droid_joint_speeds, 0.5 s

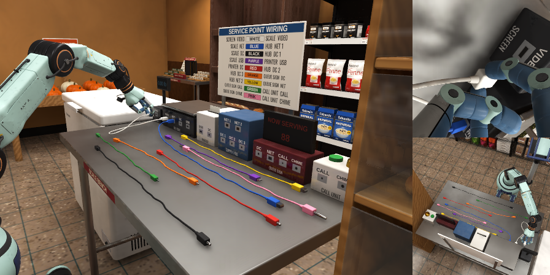R joints -38 31 64 -39 49 55, 646 351 855, 59 0 -81, 81 0 59, 24, tips 0 28 103, 15 4 144, -16 5 144. Torso joints 30. Base. Camera 40 -943 1153, 56 78 -28, 81 -59 1

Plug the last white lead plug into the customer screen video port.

[-0.07, 0.24, -0.36, -0.03, 0.12, 0.03, 0.93, 0.000, 0.000, 0.000, 0.000, 0.000, 0.000, 0.000, 0.000, 0.000, 0.000, 0.000, 0.000, 0.000]
